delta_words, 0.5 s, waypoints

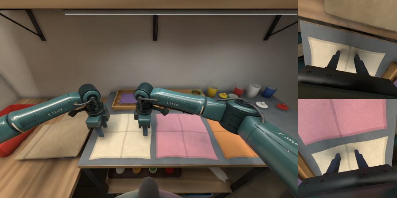R -16 451 348, 1 100 0, -1 0 -100, 44. L -216 452 342, -1 100 0, 0 0 100, 44. Base. Head 0 38. Camera 480, 0 61 79, 100 0 0

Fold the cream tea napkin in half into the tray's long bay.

R down 15 near 1 L down 16 away 1 B500500500
